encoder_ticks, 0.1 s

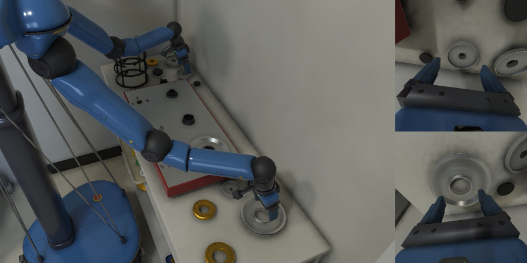R joints 35 39 54 8 -82 -36, 605 -549 66, 24 1 -97, -1 100 0, 79. L joints 15 35 61 4 -82 -15, 674 363 62, 25 0 -97, 0 100 0, 94. Torso joints 675. Base. Camera 108 -1037 1007, 31 66 -68, 92 -40 4
2450,2494,2666,2144,1113,1639,79,2222,2446,2740,2089,1116,1875,94,675,0,0,2048

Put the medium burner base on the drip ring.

2450,2492,2661,2142,1123,1639,79,2222,2446,2741,2089,1115,1874,94,675,0,0,2048
